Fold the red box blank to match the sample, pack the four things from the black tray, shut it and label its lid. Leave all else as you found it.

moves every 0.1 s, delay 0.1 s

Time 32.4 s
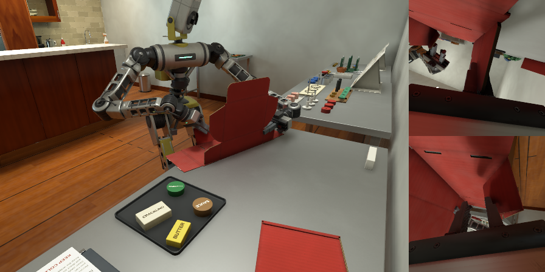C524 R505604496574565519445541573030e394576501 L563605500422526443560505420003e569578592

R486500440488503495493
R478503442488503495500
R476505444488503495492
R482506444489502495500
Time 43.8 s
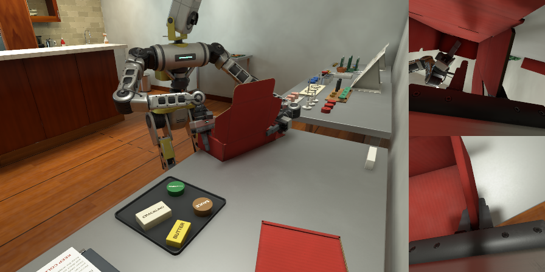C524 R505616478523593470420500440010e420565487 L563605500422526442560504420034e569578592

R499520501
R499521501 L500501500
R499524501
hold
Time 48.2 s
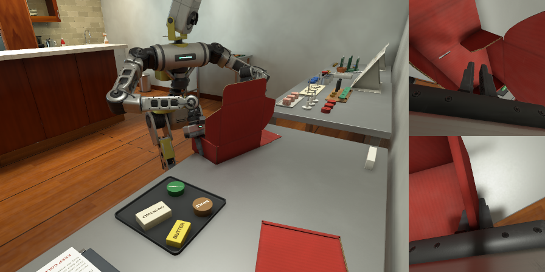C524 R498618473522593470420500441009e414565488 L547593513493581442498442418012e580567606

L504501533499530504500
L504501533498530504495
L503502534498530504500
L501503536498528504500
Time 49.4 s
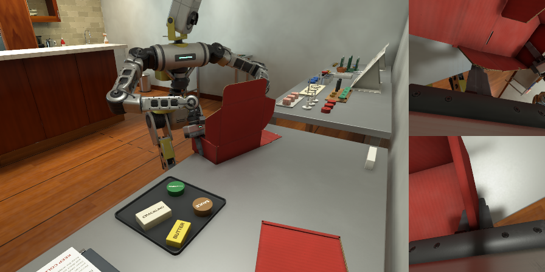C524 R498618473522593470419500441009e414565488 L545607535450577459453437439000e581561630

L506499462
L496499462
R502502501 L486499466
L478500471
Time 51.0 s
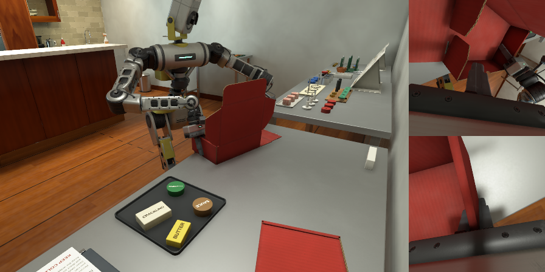C524 R498618473522593471420500440009e414565488 L543594516445571455453430447000e581567609

L552507526488507505500
L551510526489506505500
L549518527493505503500
L546526527497503501500
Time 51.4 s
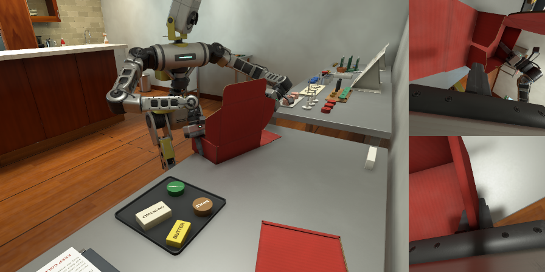C524 R498618473522593471420500440009e414565488 L566597527436558450455419463000e581565623

L544532526499501500500
L542532525
L527522517
L510508506
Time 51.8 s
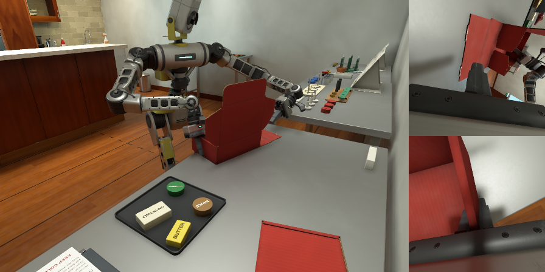C524 R498618473522593471420500440009e414565488 L584610538435557450455418465000e580567625

hold
hold
hold
hold
R500502499502501496500 L501500498
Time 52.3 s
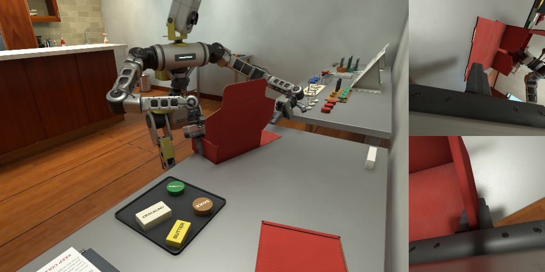C524 R498618473522593471420500440009e414565488 L585610539435557450454418465000e580567625

R500502499504501492500 L502500497500501500500
R500501499505500490500e483498502 L502500496500502500500
R500501499505500491500 L502501497
R500502499503500494500 L502501498
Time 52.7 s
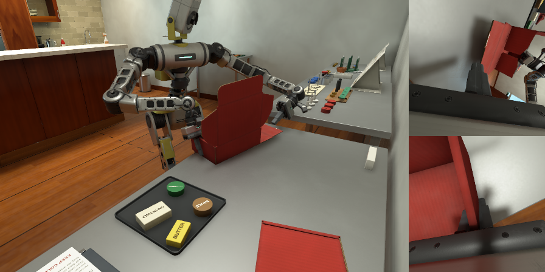C524 R498618473529592475420510441009e410564488 L585610538434557451454418466000e580568623

R501502500 L499501498
R501502500 L489500491
R501502500500500499500 L478500484e500502498
L473500481e499503497
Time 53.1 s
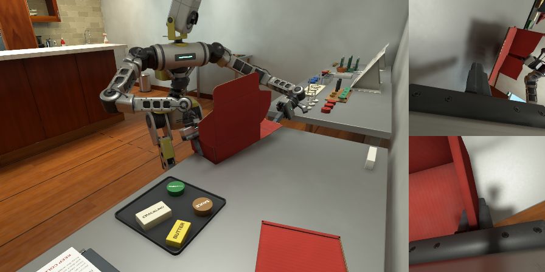C524 R498618473533592478420515441009e408564489 L584610536434557451454418466000e579568621

L475499481e499504495
R501502500498500501500 L482498487
R502502501496500504500 L488497492501500499500
R504502503496500504500 L490497493502501498500
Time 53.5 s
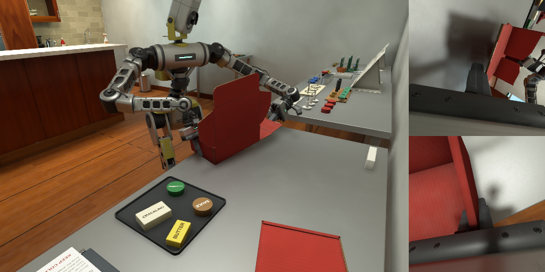C524 R497618472531592477420513441009e408564488 L575610529434558451454418466000e579569620

R504502503497500503500 L491497493501501498500
R504502502497499502500 L491497494501501498500
R504502503497499502500 L489495493502500497500
L484488489505500490500
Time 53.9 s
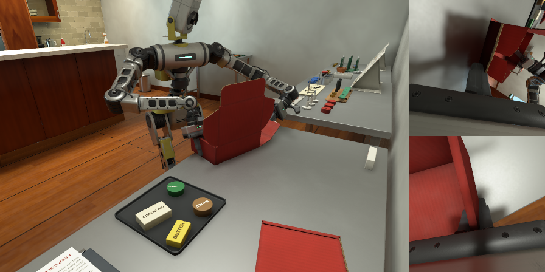C524 R497618472522593471419501441009e413564488 L572608527436561453451421464000e580568619

L477481484508500483500
L473481482510500480500
L473486482510500479500
R504502502 L480488485510499478500
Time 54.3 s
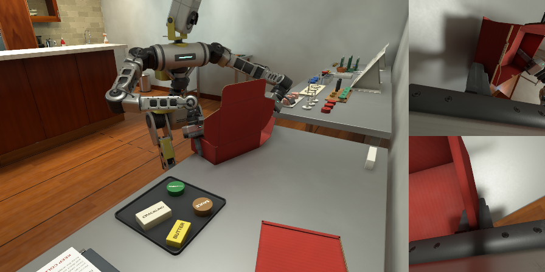C524 R497618472521593470419500441009e413564488 L565601522451578461436438456000e582563615

L481491486510498477500
L482493486511497477500
L482495486511497477500
L482496486511497477500
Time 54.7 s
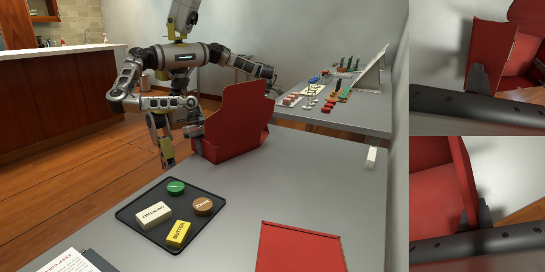C524 R497618472521593471420499440009e414564488 L557597517481594473421469447000e582560600

L483496486509496478539
L489496485504497485500
L494498484499499492540
L495505486495500495536
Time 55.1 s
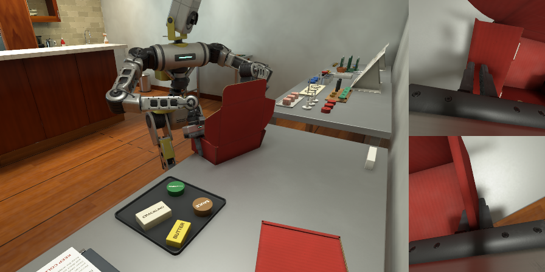C524 R497618473521593471419500441009e414564488 L550595511510598484419499441027e577557582

L491513489494500496532
L491518492494500496500
L491520494495500496488
L494521496495500496500e497507501
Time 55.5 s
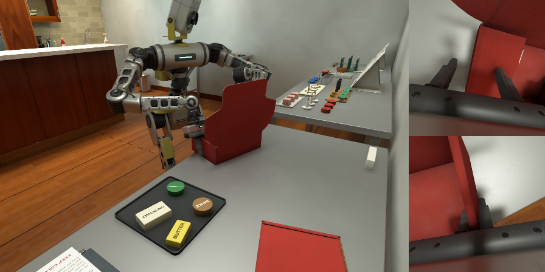C524 R498618473521593471419500441009e414564488 L547599506517596477419500441072e574559579

L497522498496500497489
L500522500496500498500
L503523502498500498491
L504524503
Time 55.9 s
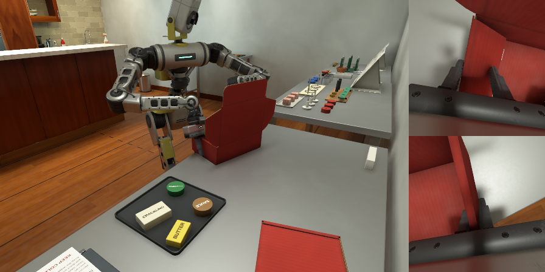C524 R498618473522593471420500441009e414564488 L545607505521593470419499441049e573563581

L503524502500500500500
L503515502
L503506502500500500486
L506503502
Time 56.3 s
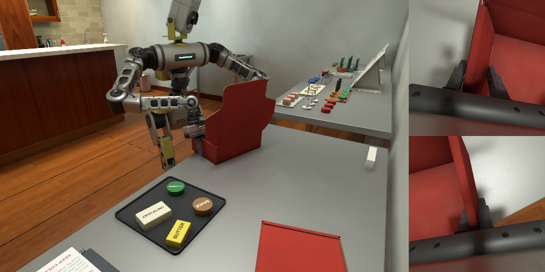C524 R498618473522593471420500440009e414564488 L546615506522593469419499441040e573566583

L507504503501500500490
L508503503501500499490
L508503504501500498490
L507503503502500498490
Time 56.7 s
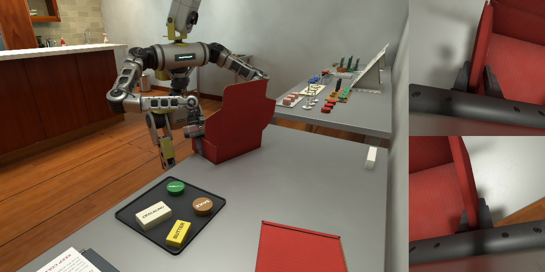C524 R498618473521593471419500441009e414564488 L548615506520593468419498441025e574566585

L506503503502499498490
L505501502502499498490
L504499502502500498491
L503499501502500498492
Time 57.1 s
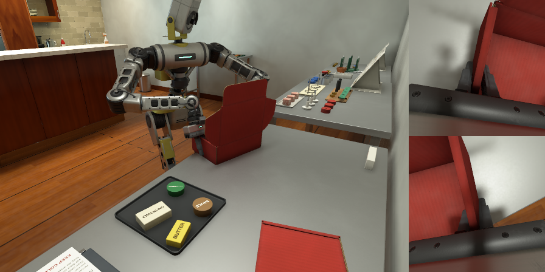C524 R498618473521593471419500441009e414564488 L549615507520593468419498441016e575566586

L501499499501500499494
L500499499500500499495
L500499499500500500495
hold
